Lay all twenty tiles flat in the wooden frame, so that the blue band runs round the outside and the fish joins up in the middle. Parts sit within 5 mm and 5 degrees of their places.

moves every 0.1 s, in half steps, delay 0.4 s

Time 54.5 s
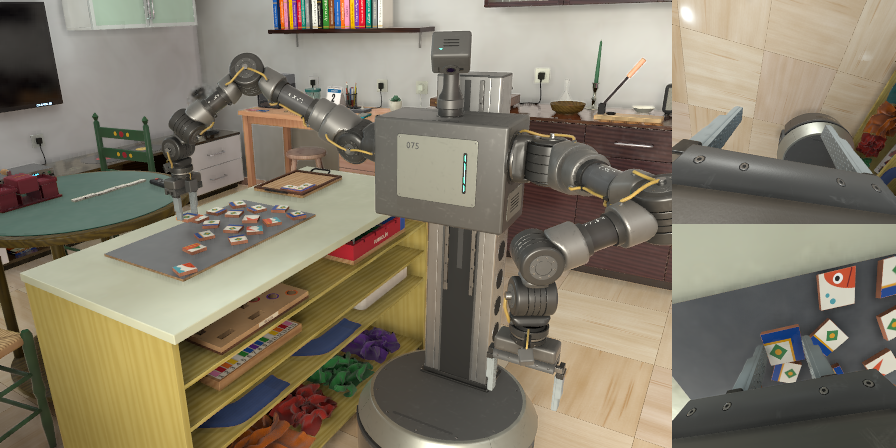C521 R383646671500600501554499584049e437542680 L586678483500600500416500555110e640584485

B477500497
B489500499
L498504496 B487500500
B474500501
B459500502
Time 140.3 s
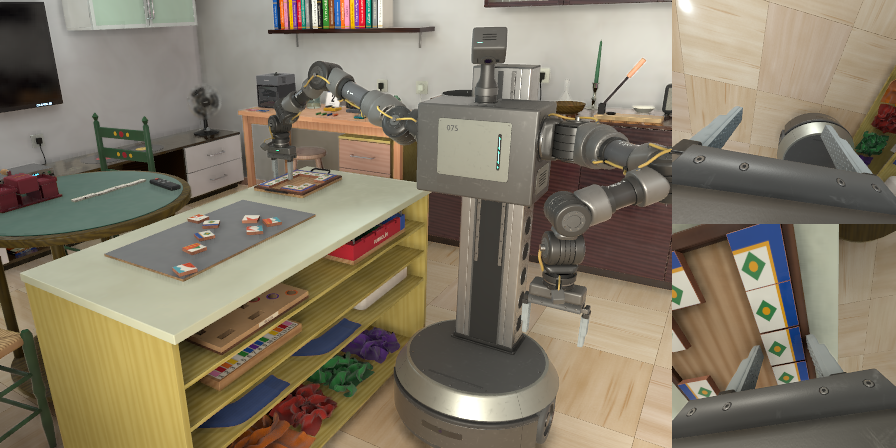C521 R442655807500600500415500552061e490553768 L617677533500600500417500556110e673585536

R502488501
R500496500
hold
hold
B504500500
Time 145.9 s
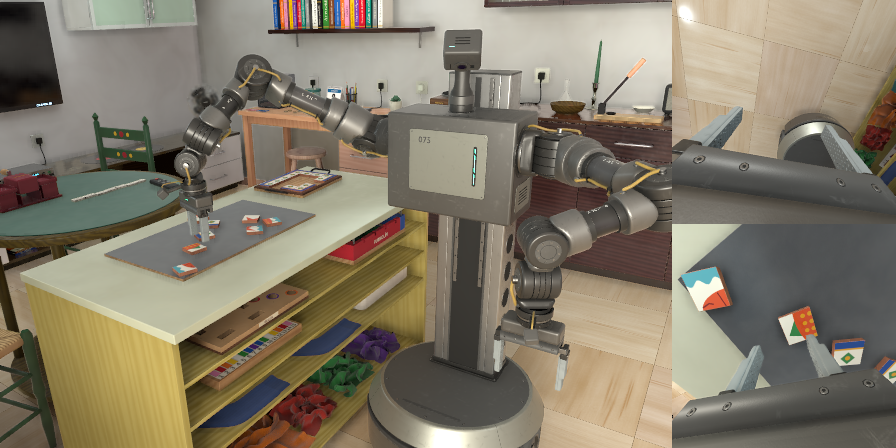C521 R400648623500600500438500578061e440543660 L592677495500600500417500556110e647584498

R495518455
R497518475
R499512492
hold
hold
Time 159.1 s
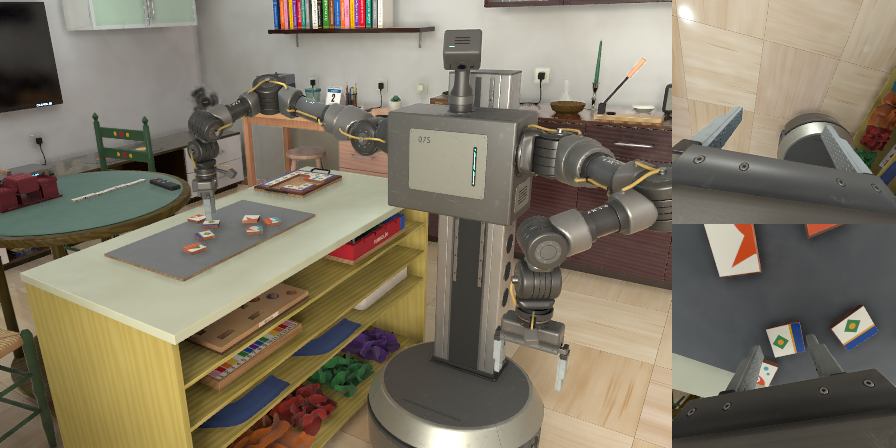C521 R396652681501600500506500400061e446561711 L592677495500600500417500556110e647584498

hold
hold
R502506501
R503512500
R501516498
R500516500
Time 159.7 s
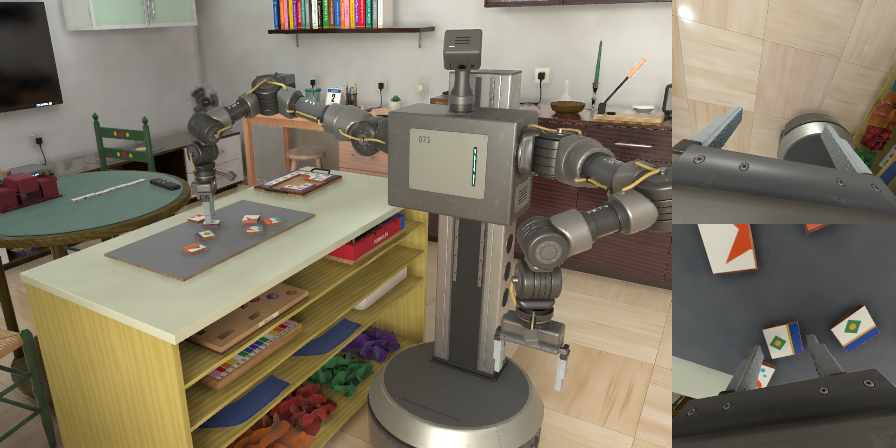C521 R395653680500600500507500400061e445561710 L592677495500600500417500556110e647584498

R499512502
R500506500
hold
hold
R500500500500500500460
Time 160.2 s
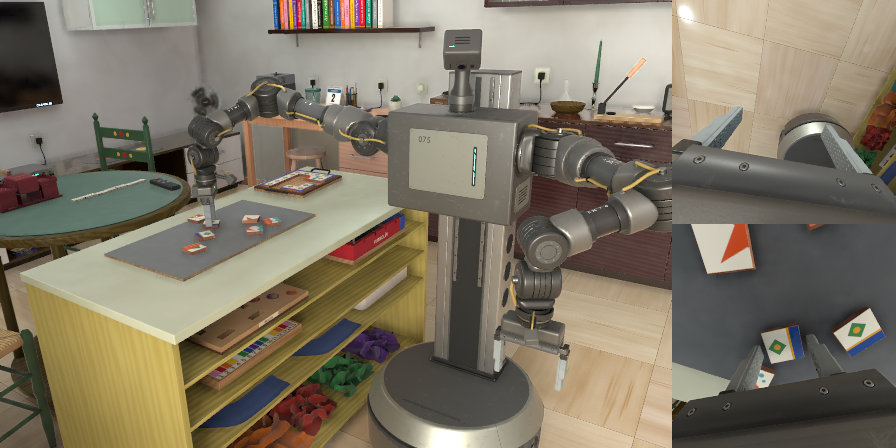C521 R396656680500600500507500400061e444563710 L592677495500600500417500556110e647584498

R500500500500500500460
R500500500500500500460
R500500500500500500460
R500500500500500500490
R500500500500500500490
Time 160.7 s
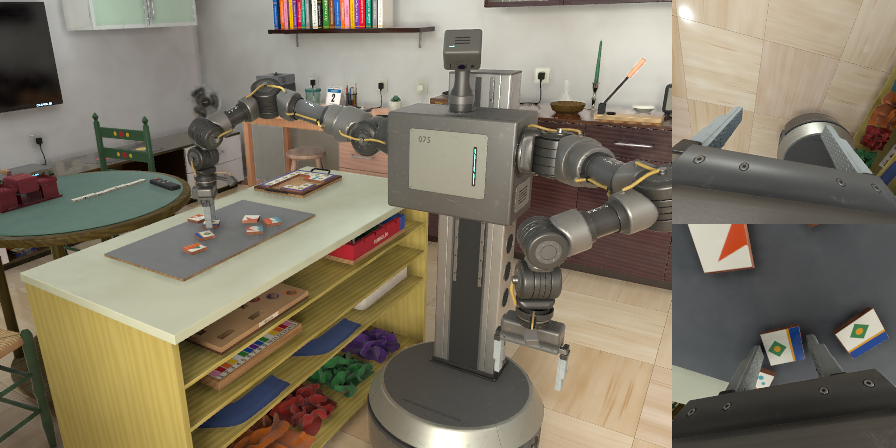C521 R396657680500600500507500400054e444563710 L592677495500600500417500556110e647584498

R500500500500500500490
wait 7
R503488505
R507476511
R520468526502498501500
R535468546502496501500
R550474565500494500500
R561480581498490499500
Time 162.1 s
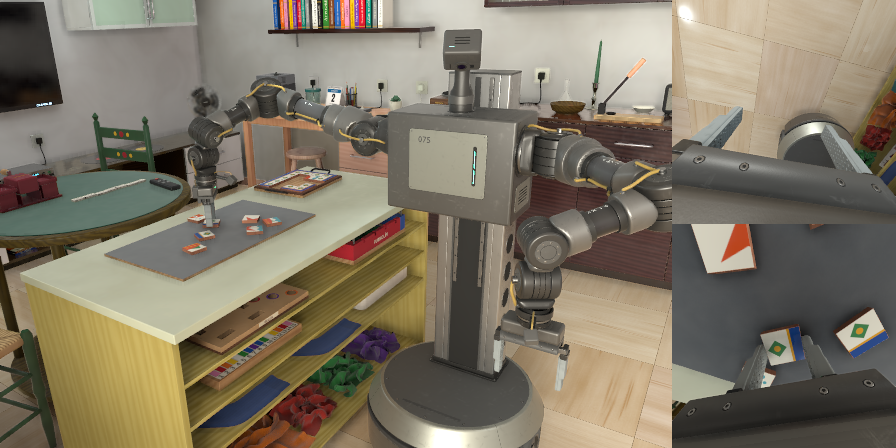C521 R396656681500600500507500400049e444563710 L592677495500600500417500556110e647584498

R567486589498488499500
R569488593500484500500
R568490592501482498500
R569492590501478498500
R569494590501474498500
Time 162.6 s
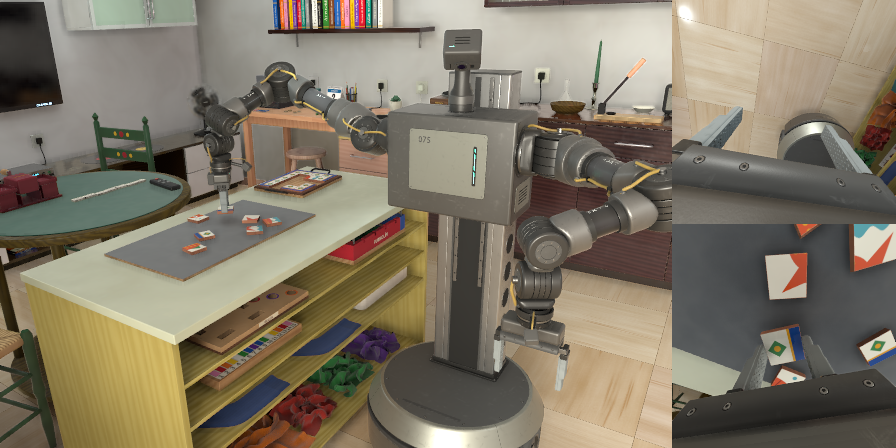C521 R407649696500600500513500401049e455552720 L592677495500600500417500556110e647584498

R568494592500472500500e567464525
R566494591500470500500
R569496590500468500500
R567496589500468500500
R566498591500468500500
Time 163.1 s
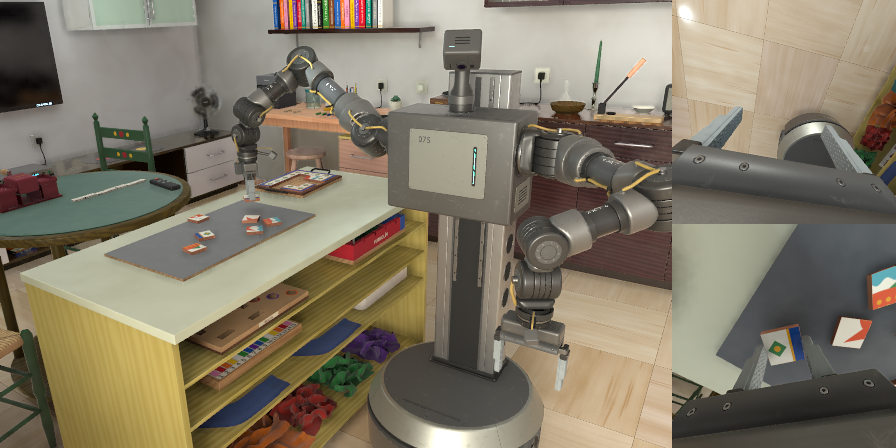C521 R425647720500600500532500405049e473542731 L592677495500600500417500556110e647584498

R566498591503468500500
R566500591503468500500
R567500589500468500500
R567502589500470500500
R568502592500474500500
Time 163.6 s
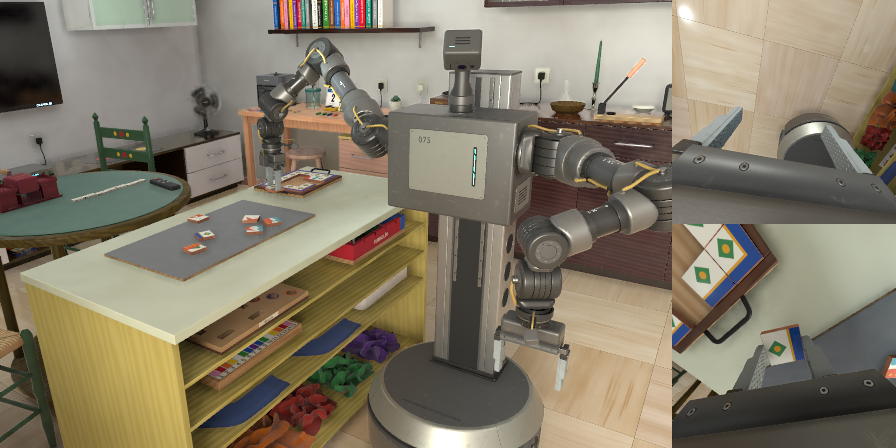C521 R442647744500600499558499418049e490536737 L592677495500600500417500556110e647584498

R566504591501478498500
R564506586501480498500
R561508581502482501500
R552510569502486501500
R542512556500490500500
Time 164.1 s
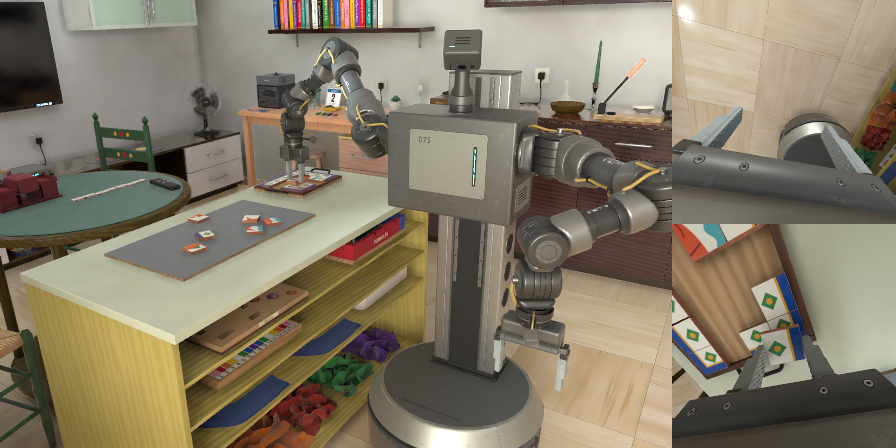C521 R460647767500600499577500436049e501535741 L592677495500600500417500556110e647585498

R525516535501494498500
R515518520501496498500
R507512508
hold
hold
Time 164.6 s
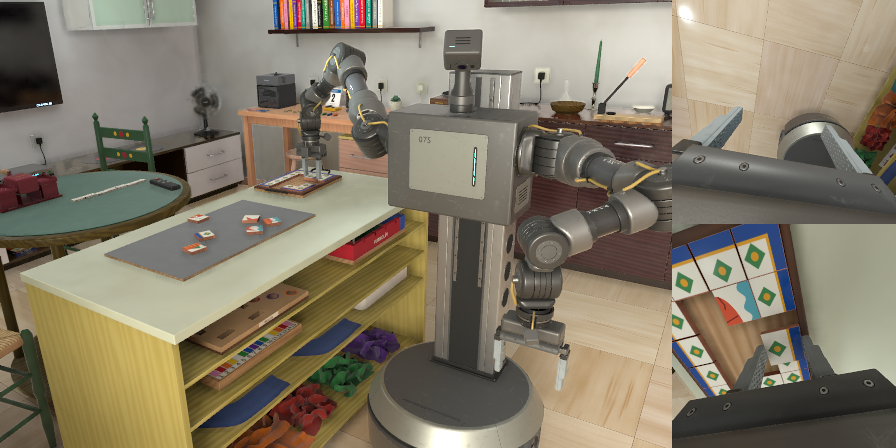C521 R473650785500600499584500447049e508539745 L592677495500600500417500556110e647585498

hold
R500502500
R500506500
R500510500
R501514498
R501514498
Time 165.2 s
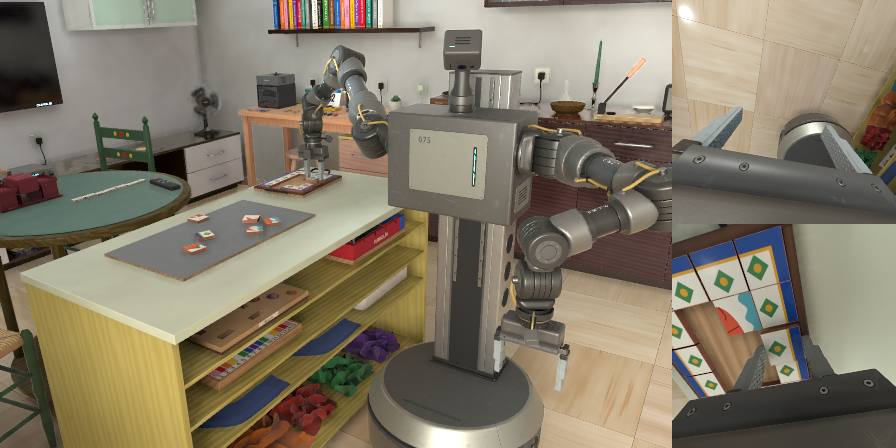C521 R475652787500600500585500448049e508542747 L592677495500600500417500556110e647585498

R502512497
R501506498
R501504498
hold
hold
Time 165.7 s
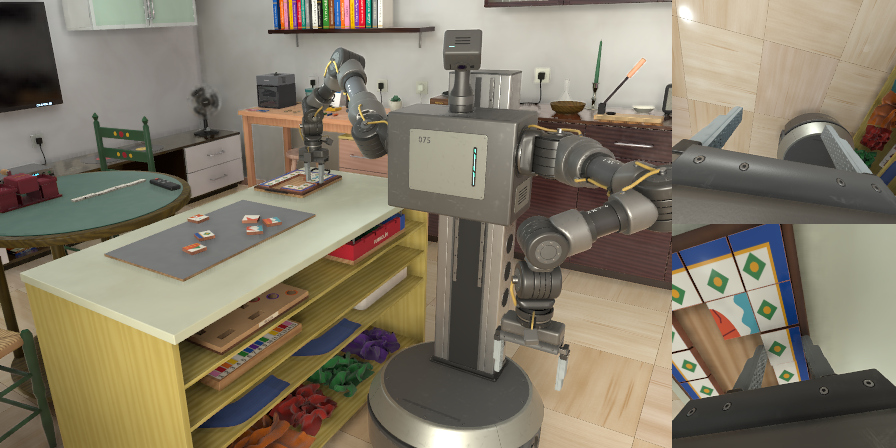C521 R475655787500600500585500448049e507543747 L592677495500600500417500556110e647585498

hold
R501500498500500500512
hold
hold
hold
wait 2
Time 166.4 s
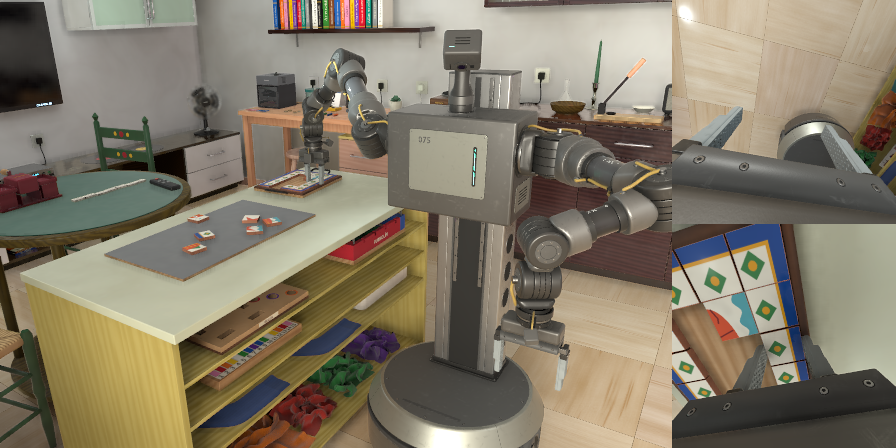C521 R475656787500600500585500448049e508544748 L592677495500600500417500556110e647585498

R497490498
R493478489
R482472471
R471474449500498500500
R458478431500494500500
R449484416500492500500
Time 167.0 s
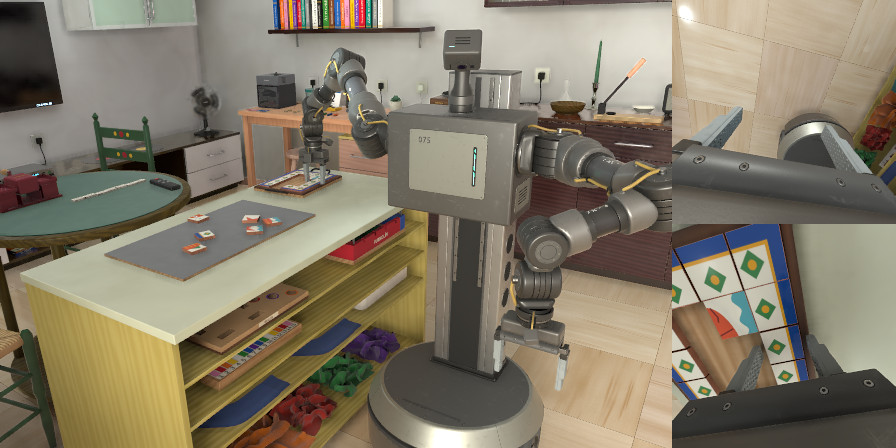C521 R475655786500600500585500448061e508544748 L592677495500600500417500556110e647585498

R444488407500488500500
R444490407499486502500
R442492406497484500500
R443494404498482499500
R443494404500478500500
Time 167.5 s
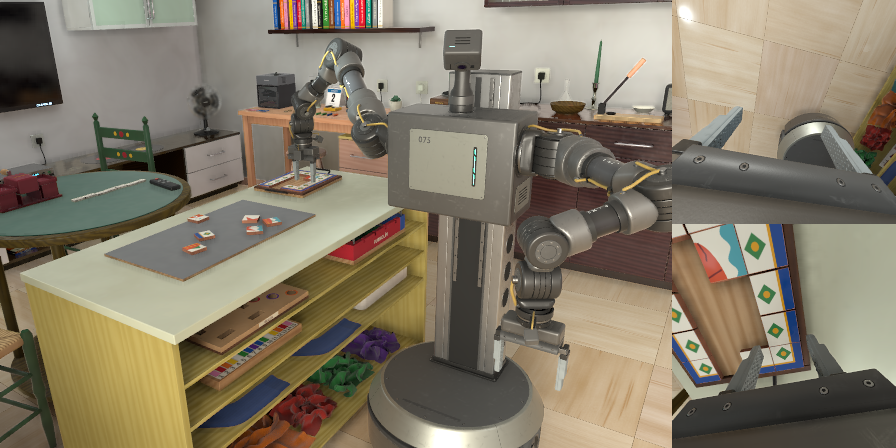C521 R465649770500600501587500451061e505536742 L592677495500600500417500556110e647585498

R443494404500474500500
R442496406499472502500
R442498406499470502500
R442500406500468500500
R442498406498468499500
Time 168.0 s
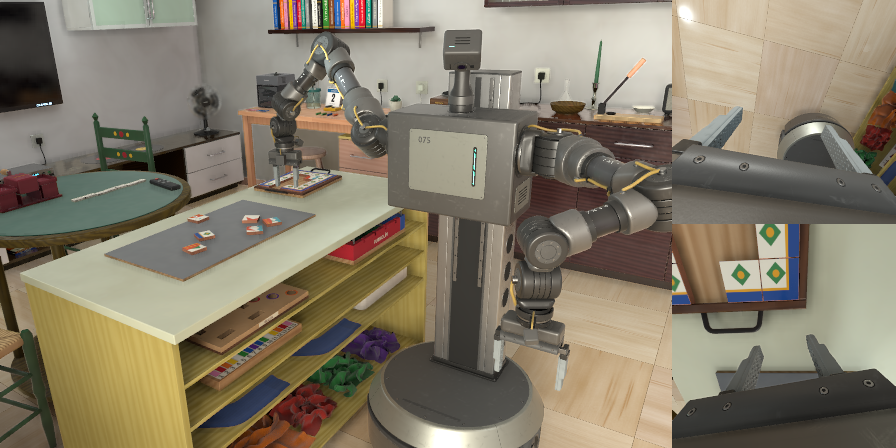C521 R450647745500600501594500467061e494531735 L592677495500600500417500556110e647584498

R443498404498468499500
R442500406499466502500
R444502407499466502500e441508456
R444500407500468500500e440510453
R443500404500468500500e440516453
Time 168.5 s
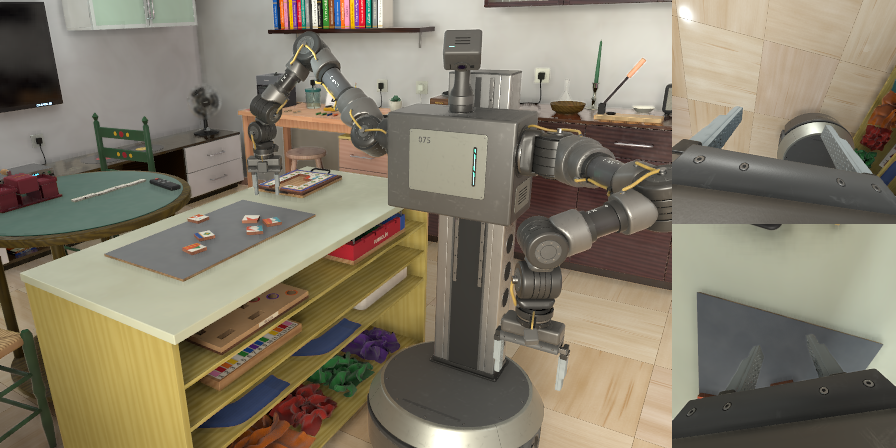C521 R435646720500600500600500494061e480530727 L592677495500600500417500556110e647584498

R442502406499470502500e444520455
R442504406499472502500
R444504407500474500500
R443506404500476500500
R443506404499480502500
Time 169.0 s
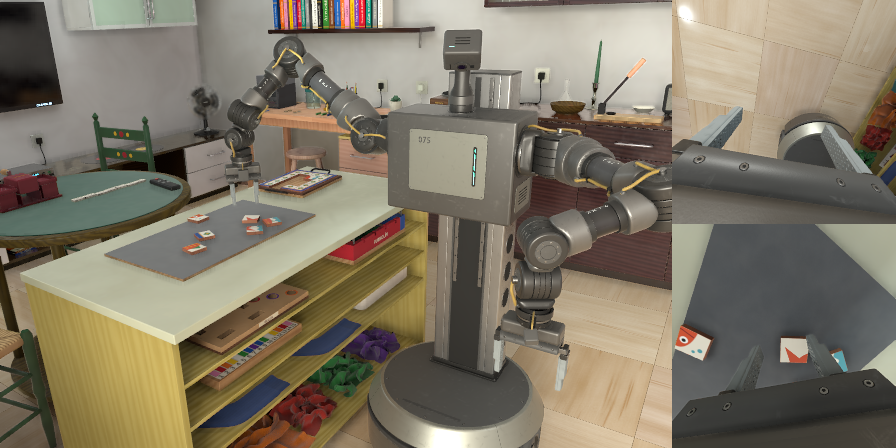C521 R420646695500600500597500524061e465533716 L592677495500600500417500556110e647584498

R445508408499484502500e453522427
R447508415499486502500
R456512427500488500500
R465514441500490500500
R477518464497494500500
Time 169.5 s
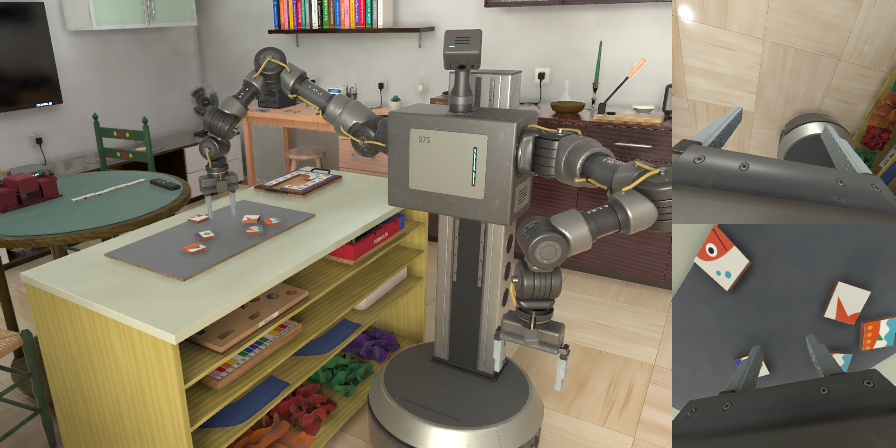C521 R405648671500600500590500544061e450540701 L592677495500600500417500556110e647584498

R489518481497496500500
R497510495
hold
hold
R500500500
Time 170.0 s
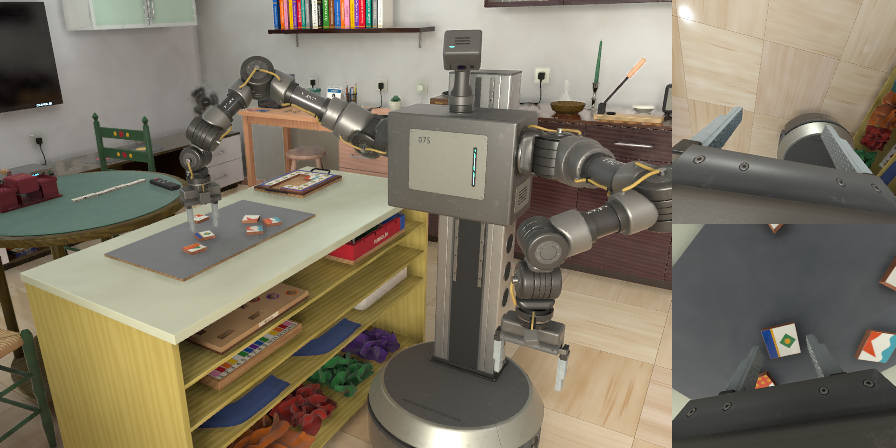C521 R396652656500600500586500552061e441545684 L592677495500600500417500556110e647585498

hold
R500504500
R501510498
R501514498
R500516500
R500514500
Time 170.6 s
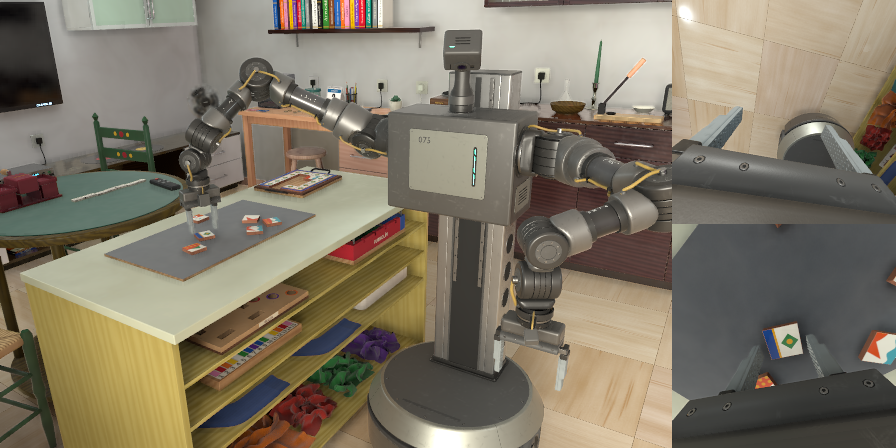C521 R396653655500600500585500552061e440546683 L592677495500600500417500556110e647585498

R500510500
hold
hold
R500500500500500500460
R500500500500500500460
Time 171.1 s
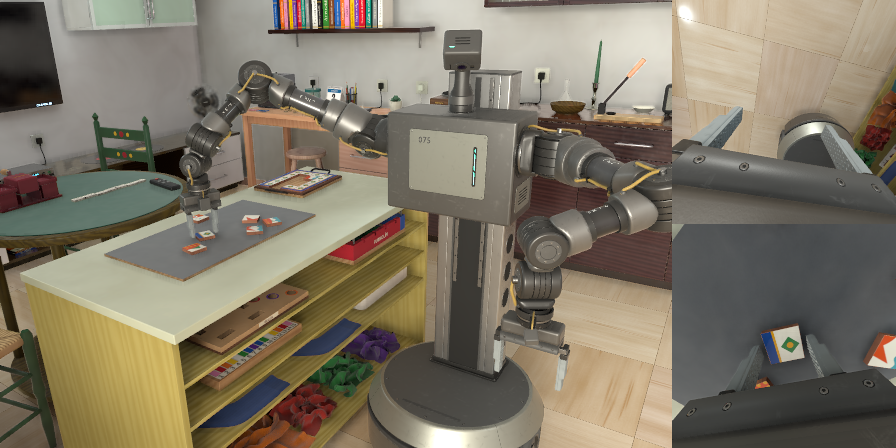C521 R396656655500600500585500552061e439548683 L592677495500600500417500556110e647585498

R500500500500500500460
R500500500500500500460
R500500500500500500490
R500500500500500500490
R500500500500500500490
hold
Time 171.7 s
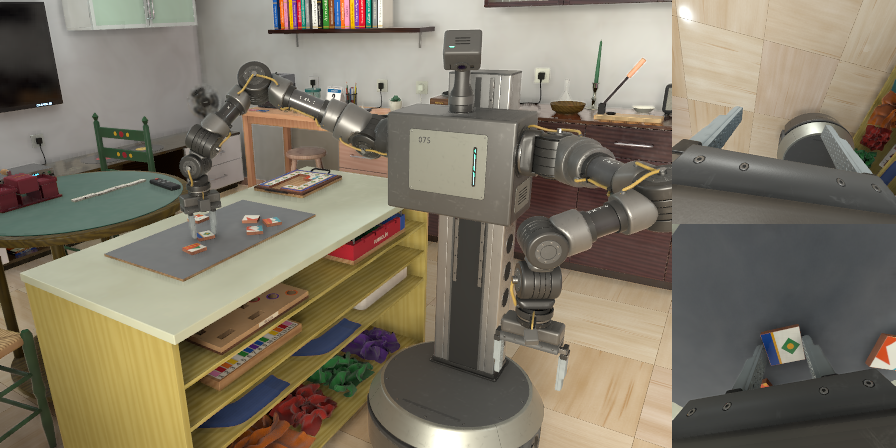C521 R396657655500600500585500552049e439549683 L592677495500600500417500556110e647585498

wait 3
R502488504
R504476511
R512468530
R522470553500498500500
R529474579500496500500e533472562
R532480594500496500500e539472567
R536484603502494501500
R538488604503492500500
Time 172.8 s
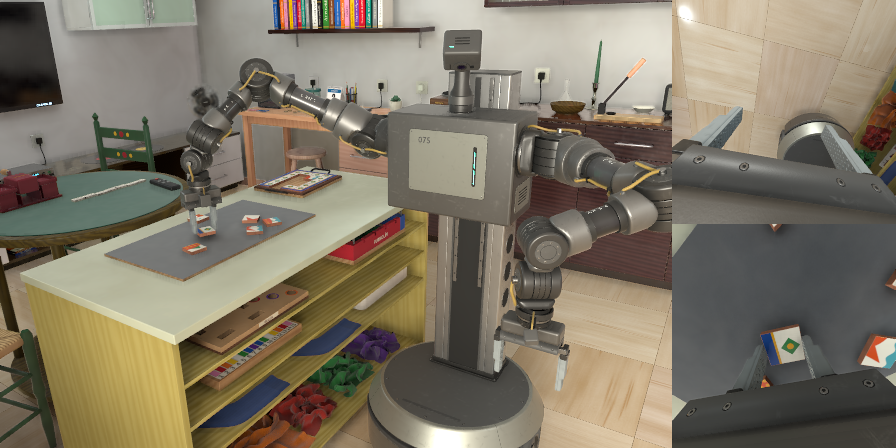C521 R397653658500600500585500552049e441546686 L592677495500600500417500556110e647585498

R539490605501490498500
R539492605501490498500
R538494607500488500500
R538494607500486500500
R539496605500484500500
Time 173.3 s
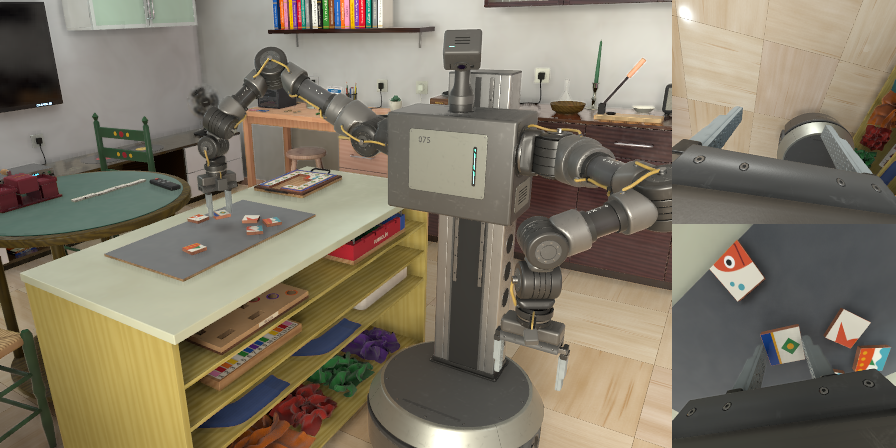C521 R405648681499600500583500556049e452539703 L592677495500600500417500556110e647584498

R539496605503484500500e537482524
R538498607503484500500e534486522
R536498605500484500500e531492525
R536498605500484500500
R538498607500484500500
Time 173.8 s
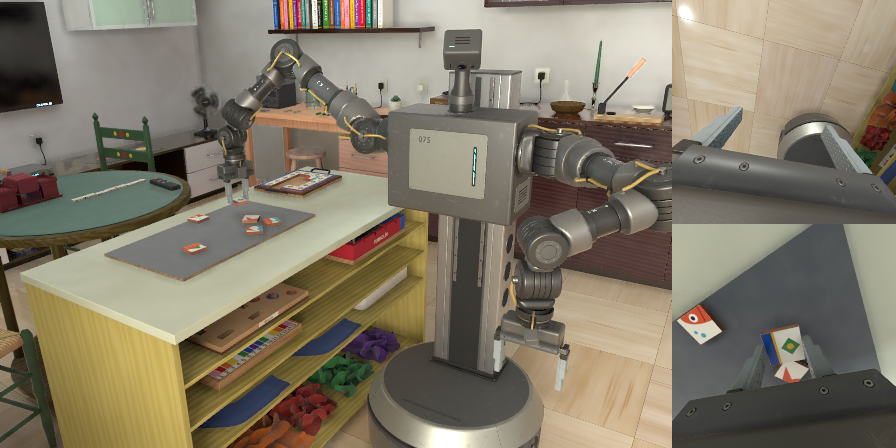C521 R415647709500600499575501566049e464534716 L592677495500600500417500556110e647584498

R539500605500486500500
R538502604502486501500
R536504605503488500500
R538504604501488498500
R536506600500490500500
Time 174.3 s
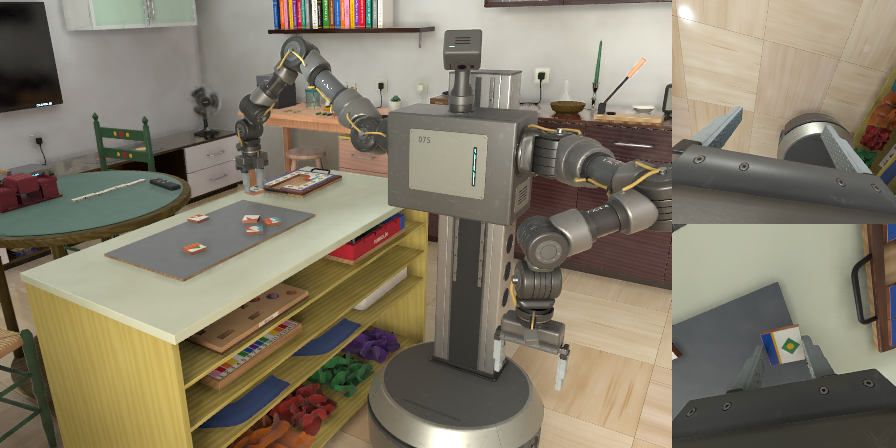C521 R425646737500600500565500576049e472532722 L592677495500600500417500556110e647584498

R534508593500492500500
R529510579502494501500
R523512564502496501500
R515516542501496498500
R507518523
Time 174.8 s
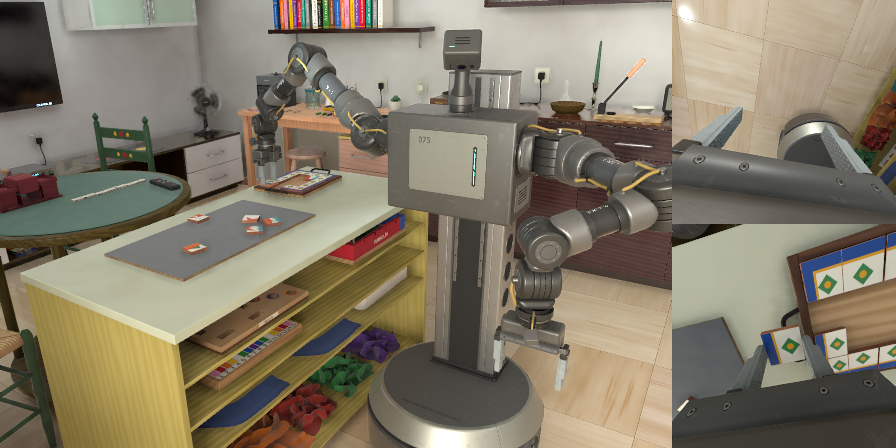C521 R435647764500600500556500583049e477537730 L592677495500600500417500556110e647584498

R504512508
R502502501502500501500
R501498498
hold
hold
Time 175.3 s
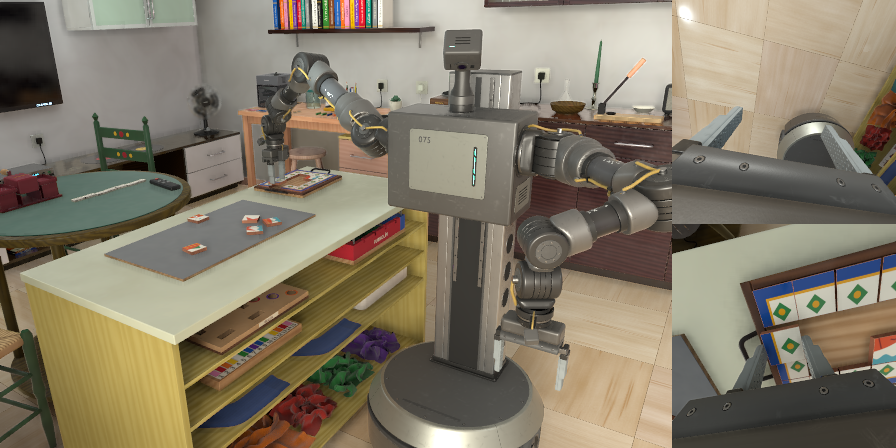C521 R440651778501600500552500585049e478544736 L592677495500600500417500556110e647584498

R500502500
R500506500
R500510500
R500514500
R500514500
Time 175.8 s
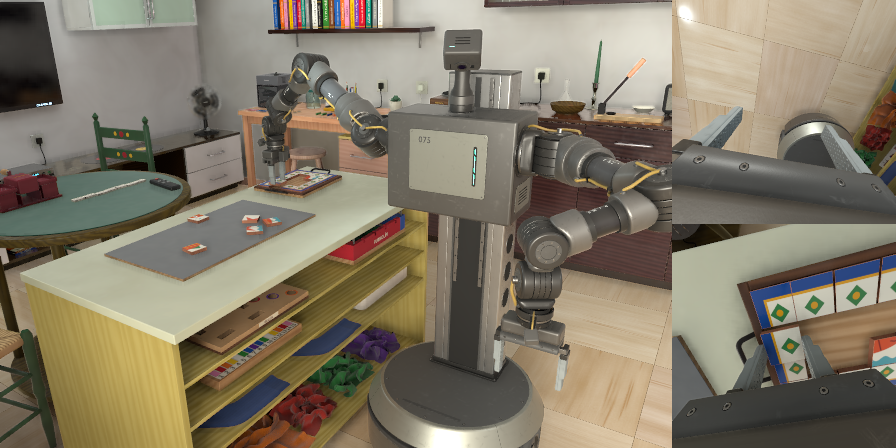C521 R440652779500600500552500585049e478544736 L592677495500600500417500556110e647584498

R501512498
R501508498
R500504497
hold
R498500499
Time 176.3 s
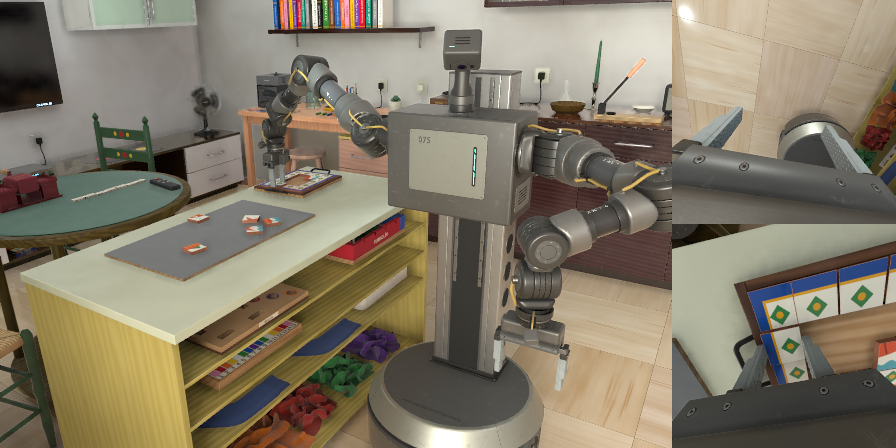C521 R440655779500600500552500585049e477546736 L592677495500600500417500556110e647584498

hold
hold
R500500500499500502512
hold
hold
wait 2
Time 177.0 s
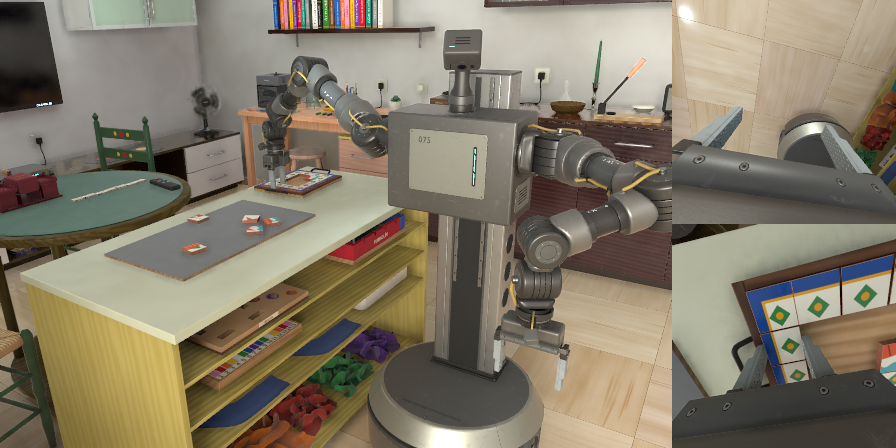C521 R440656778500600500552500585049e477547737 L592677495500600500417500556110e647584498

hold
R498488496
R492474488
R479468468
R464470449
R450476427
R440482414
